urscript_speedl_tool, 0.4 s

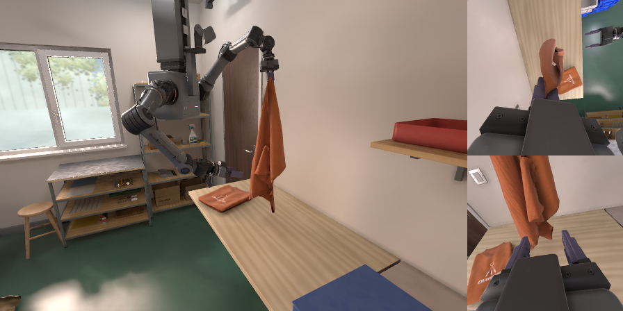R 10 411 1120, 84 31 45, 47 0 -88, 66. L 205 -34 1300, 12 99 -13, -99 10 -9, 7. Base. Camera 1587, 0 27 96, 100 2 0

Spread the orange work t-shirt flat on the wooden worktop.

speedl(in_tool([-0.024, -0.004, 0.009, 0.02, 0.00, -0.01]), a=5) # right
rq_move(76) # right
speedl(in_tool([0.003, 0.000, 0.004, -0.02, 0.00, -0.64]), a=5) # left
rq_move(255) # left
set_base([0.000, 0.000, 0.000])
